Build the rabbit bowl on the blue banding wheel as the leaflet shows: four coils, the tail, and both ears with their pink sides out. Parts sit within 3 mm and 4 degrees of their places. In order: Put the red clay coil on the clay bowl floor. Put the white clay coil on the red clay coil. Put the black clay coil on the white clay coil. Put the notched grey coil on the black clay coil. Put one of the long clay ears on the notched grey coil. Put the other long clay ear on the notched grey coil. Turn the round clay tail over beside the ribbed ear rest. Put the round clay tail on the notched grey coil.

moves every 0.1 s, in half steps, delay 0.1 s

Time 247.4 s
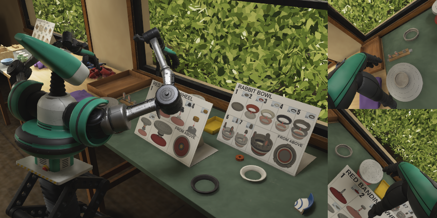C527 R490640630500600499557501582096t515488623i521606624m504606625r487607622l472604602e494637539 L392651675501600500442500418096t515512623i521394624m504394625r487393622l472396602e301642663

hold
Lt500501499i500498499
Lt500508497i500491496m500495498r500498499
Lt499515492i500484491m500490494r500492495l499495497
Lt500520487i500479485m500482487r500485490l499489492
Lt501517487i500484488m500482486r500483488l498483485
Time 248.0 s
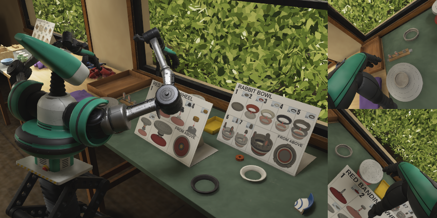C527 R490640630500600499557501582096t515488623i521606624m504606625r487607622l472604602e494637539 L392651675501600500442500418096t515520620i521388622m504389623r487390620l472394602e301642663

Lt500509491i500490490l499487488
Lt500504495m500493494r500492494
Li500498497m500497498r500494495l499496495
Lt500499500i500501501m500500501r500498499l500499498
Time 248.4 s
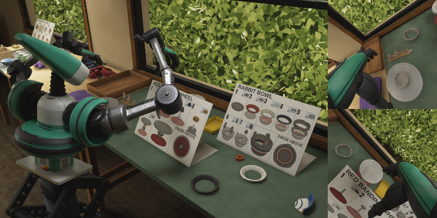C527 R490640630500600499557501582096t515488623i521606624m504606625r487607622l472604602e494637539 L392651675501600500442500418096t515536607i521371608m504371609r487373608l470378588e301642663

L514518488t500494506i500508507m500506506r500508506l502506507
L536548470500498500500t500488510i500512510m500512510r500513510l502511511
L553570454i500514510m500513509r500513509l501512510
L558578449502498500500t500491506i500513508m500513509r500511508l500505504
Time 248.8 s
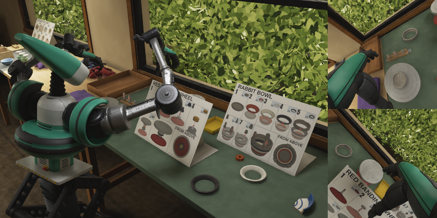C527 R490640630500600499557501582096t515488623i521606624m504606625r487607622l472604602e494637539 L395655673501600500443501418096t515531612i521377614m504376614r487378612l472384593e303643664

L556578449t500494503i500507504m500505503r500504503l500503502
L552578448502498500500t500496502i500504502m500505503r500504503
L550576446t500496502r500502501e556508516
L548578443500498498500t500497502m500501501l500501501
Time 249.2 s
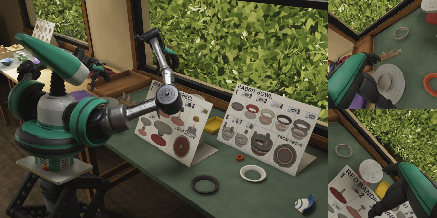C527 R490640630500600499557501582096t515488623i521606624m504606625r487607622l472604602e494637539 L406670663500600501444501417096t515521618i521389621m504387621r487387619l472391599e313645668

L546578443502498498500t500496501i500506503m500504502
L544580443t500505498i500500501m500501501
L542582444502498500500t500498501i501500500m500501500
L537586448t500499501i500498498e568528504
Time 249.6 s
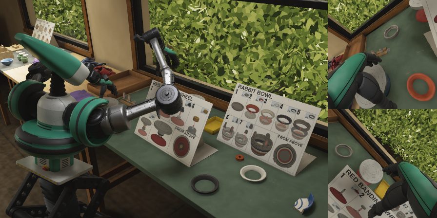C527 R490640630500600499557501582096t515488623i521606624m504606625r487607622l472604602e494637539 L416686651501600502445502417096t515518620i521392623m504391624r487389619l472392600e326648671

L530590454500498500500i500499499e559532500
L522594465500498498500m500499500e545538498
L512576476
L504540489
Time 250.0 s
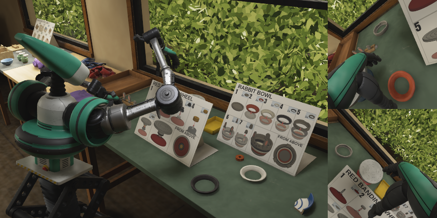C527 R490640630500600499557501582096t515488623i521606624m504606625r487607622l472604602e494636539 L422704642501600502446502416096t515517621i521390622m504390623r487389619l472392600e338655671

hold
L500498500
hold
hold
L500504500
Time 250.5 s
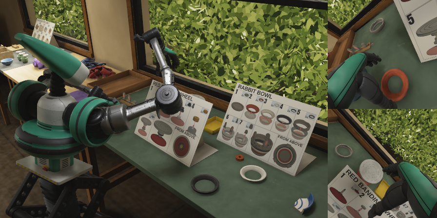C527 R490640630500600499557501582096t515488623i521606624m504606625r487607622l472604602e494637539 L423709641502600502446502416096t515517621i521390622m504389623r487389619l472392600e340658671

L501532496
L501564492
L501572492
L500556498e509520495
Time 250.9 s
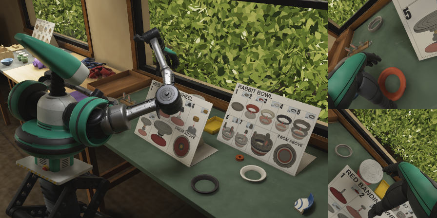C527 R490640630500600499557501582096t515488623i521606624m504606625r487607622l472604602e494637539 L423715640501600502446502416096t515517621i521390622m504389623r487389619l472392600e341661671

L500530500
hold
hold
L498500500t500497502i500503502m500503502r500503502l500504503
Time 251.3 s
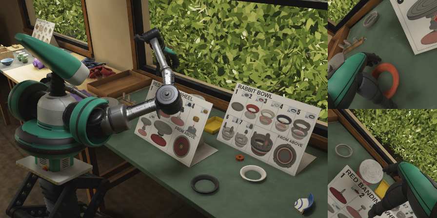C527 R490640630500600499557501582096t515488623i521606624m504606625r487607622l472604602e494637539 L423723640502600502446502416096t515517621i521390622m504389623r487389619l472392600e342664670

Lt500492503i500508503m500509502r500509502l500508505
Lt500487503i500513503m500513501r500513502l500510506
Lt500488502i500511502m500512501r500511501l501508504
Lt500494501i500507501m500506501r500505500l500503502
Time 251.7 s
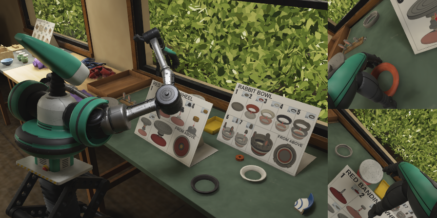C527 R490640630500600499557501582096t515488623i521606624m504606625r487607622l472604602e494637539 L423723639502600502446502416096t515509624i521399625m504398625r488398622l472399604e341664670

Lt500505499i500502501m500501501r500505500l500504502
Lt500498501i500505501m500502500
Lt500489502i500508501m500503500
L500494500t500484503m500504500
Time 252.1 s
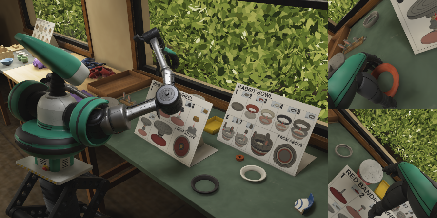C527 R490640630500600499557501582096t515488623i521606624m504606625r487607622l472604602e494637539 L423723640502600502446502416092t515510623i521403626m504402626r488405622l472405607e341664670

L500476500t500484503i499511500m500509499r500502500
L500458500t500482504i499512501l501505502
L500464500m500509500
L500482498t500480504i500509501m500507501r500502500
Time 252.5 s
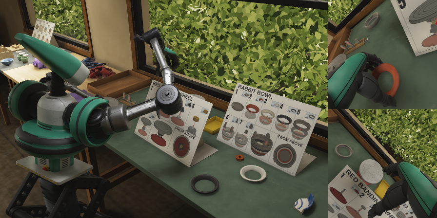C527 R490640630500600499557501582096t515488623i521606624m504606625r487607622l472604602e494637539 L423719640502600502446502416089t515509624i521405625m504405625r487406622l472407608e341662671

Ll500501500
hold
hold
L497456508500494500500
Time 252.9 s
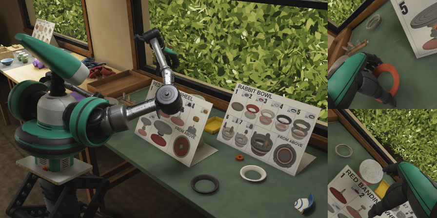C527 R490640630500600499557501582096t515488623i521606624m504606625r487607622l472604602e494637539 L423717639502600502446502416089t515509624i521405625m504404626r487407622l473411609e341661671

L493414519500490500500e491460503
L487396540502488500500e475450504
L480410557500488500500e457458503
R498498500 L470434578500488500500e437472501
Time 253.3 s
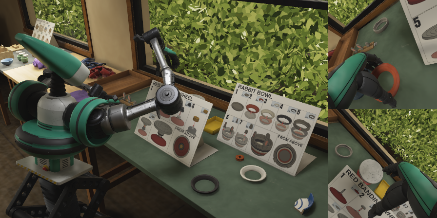C527 R490640630500600499557501582096t515488623i521606624m504606625r487607622l472604602e494637539 L422704643501600502450503413089t515509624i521405625m504404626r487407622l473411609e339655671

L462456591500488500500e425486499
L454476600500488500500e416494496
L450488601500488500500
L443496598500488500500
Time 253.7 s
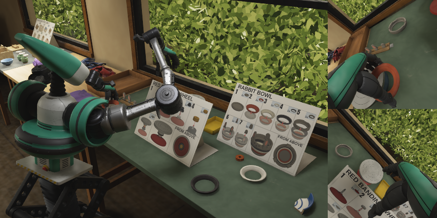C527 R490640630500600499557501582096t515488623i521606624m504606625r487607622l472604602e494637539 L415694661501600502458503409089t515509624i521405625m504404626r487407622l473411609e325652671

L437500593500488500500
L434504590500488500500
L437506582500488500500
L458504554
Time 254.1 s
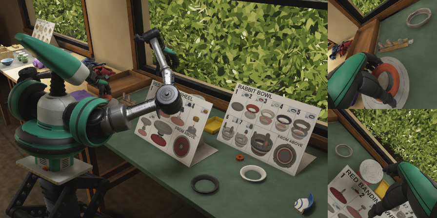C527 R490640630500600499557501582096t515488623i521606624m504606625r487607622l472604602e494637539 L403694680501600502465502406089t515509624i521405625m504404626r487407622l473411609e308653667

L482502521t499481504i499510501m501507500
hold
hold
hold
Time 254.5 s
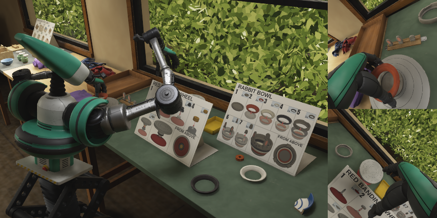C527 R490640630500600499557501582096t515488623i521606624m504606625r487607622l472604602e494637539 L397695687501600502469502405089t515509624i521405625m504404626r487407622l473411609e303654665

hold
L502520502e500500500
L503538505498500500500e500504500
L501542504
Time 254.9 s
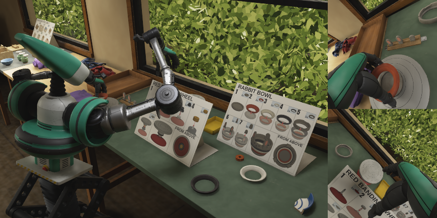C527 R490640630500600499557501582096t515488623i521606624m504606625r487607622l472604602e494636539 L398696687501600502468502405089t515509624i521405625m504404626r487407622l473411609e303654665

L500530502t500486503i499507501m500506500
L500514500500500498500t500495501i500502500m500502500r500501500
Lt501500500i500499500m500499500r500499500
Lt500501500i500499500m500498500r500498500l500498500
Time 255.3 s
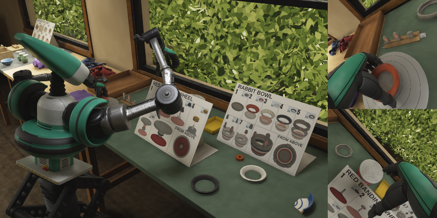C527 R490640630500600499557501582096t515488623i521606624m504606625r487607622l472604602e494636539 L398702687501600501468502405090t515510624i521405625m504405626r487407622l473411609e303655665

Lt500501499i500498500m500498500r500497500l500497499
Lt500501499i500498500m500497500r500497500l500497499
Lt500505498i500494500m500492500r500493500l500494498
Lt499509496i500488497m500488498r500485498l500489495
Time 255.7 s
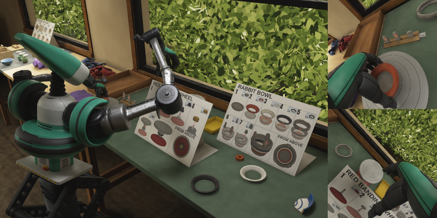C527 R490640630500600499557501582096t515488623i521606624m504606625r487607622l472604602e494636539 L398703687501600501468502405094t516511623i521402625m504402626r487404622l473408608e303656665

Lt499506497r500488498l500489494
Lt500501499r500492498
Lt500498501l500495497
Ll499496498
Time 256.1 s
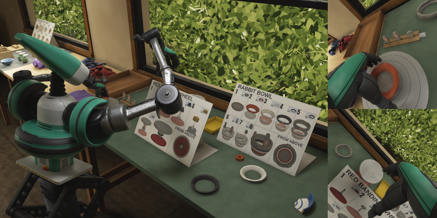C527 R490640630500600499557501582096t515488623i521606624m504606625r487607622l472604602e494636539 L398703687502600501468502405096t515518620i521390622m504390624r487390620l473398604e303656665

hold
Ll499496497
hold
hold
L500472500l499496497
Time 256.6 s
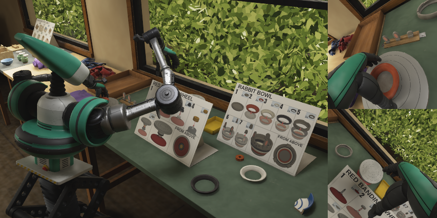C527 R490640630500600499557501582096t515488623i521606624m504606625r487607622l472604602e494636539 L398703687502600501468502405096t515517621i521390622m504390624r487389619l472394601e303656665

L500442500
L500414500
L500412498
L500438498
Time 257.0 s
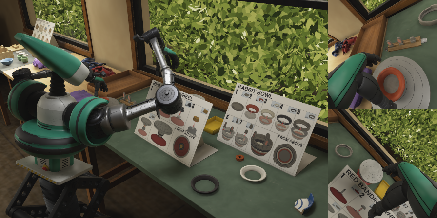C527 R490640630500600499557501582096t515488623i521606624m504606625r487607622l472604602e494636539 L398691687502600502469502405096t515517621i521390622m504390624r487389619l472393601e303653665

hold
hold
hold
hold
B500499500
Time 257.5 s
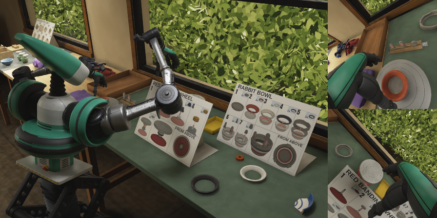C527 R490640630500600499557501582096t515488623i521606624m504606625r487607622l472604602e494636539 L398686687501600501469502405096t515517621i521390622m504390624r487389619l472393601e304651666

B499496500
B497492501
B496488502
B495484502
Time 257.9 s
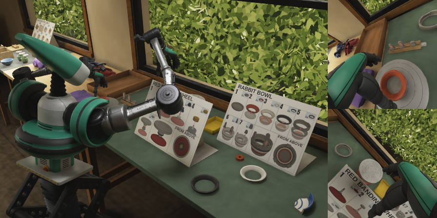C527 R491640629500600499557501582096t515488623i521606624m504606625r487607622l472604602e495636538 L399686686501600501469502405096t515517621i521390622m504390624r487389619l472393601e305651664

B494479502
B492474502
B491470503
B489467503
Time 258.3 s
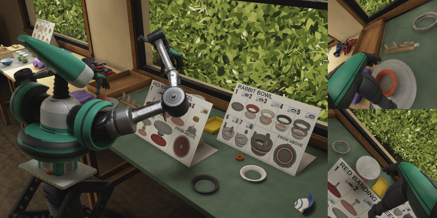C527 R496640622500600499556501583096t515488623i521606624m504606625r487607622l472604602e500636532 L404686679502600501469502405096t515517621i521390622m504390624r487389619l472393601e309651657

B488463504
B487460504
B487456505
B485453505
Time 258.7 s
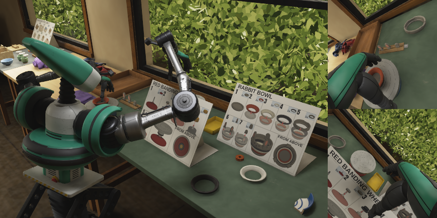C527 R505640611500600499555501583096t515488623i521606624m504606625r487607622l472604602e509636522 L412686666501600501470502405096t515517621i521390622m504390624r487389619l472393601e317651645

B484450506
B483448505
B483445506
B483443506
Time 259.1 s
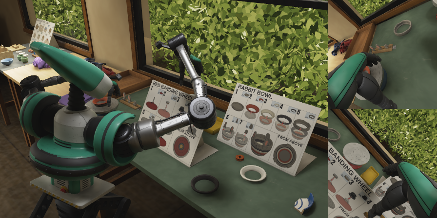C527 R517640596500600499554501584096t515488623i521606624m504606625r487607622l472604602e522636508 L423686650501600501472502404096t515517621i521390622m504390624r487389619l472393601e328651628

B482441506
B482440506
B481439506
B481438506
